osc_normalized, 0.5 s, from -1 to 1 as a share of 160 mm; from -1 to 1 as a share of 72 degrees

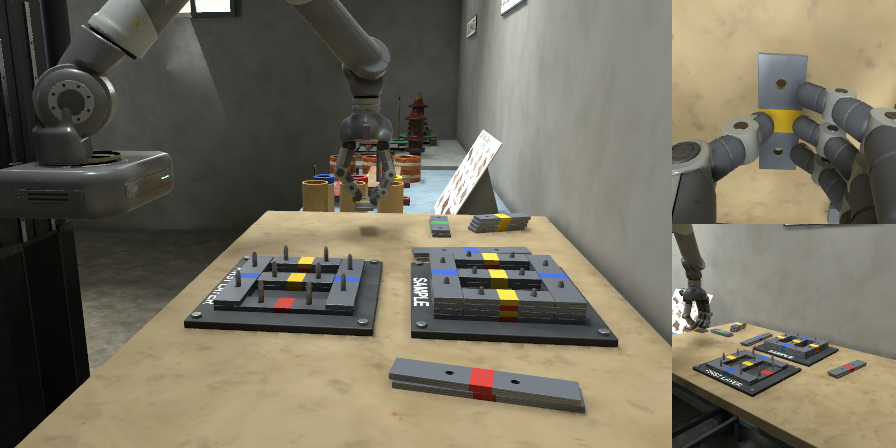R 531 323 88, 1 0 -100, 100 8 1, 15, tips 0 -21 176, 30 18 178, 0 18 179, -30 18 179. Base. Camera 633 -977 334, -13 96 -24, 99 13 -1

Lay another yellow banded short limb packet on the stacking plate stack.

[-0.107, -0.734, 0.061, 0.002, 0.002, 0.276, 0.99, 0.000, 0.000, 0.000, 0.000, 0.000, 0.000, 0.000, 0.000, 0.000, 0.000, 0.000, 0.000, 0.000, 0.000, 0.000]
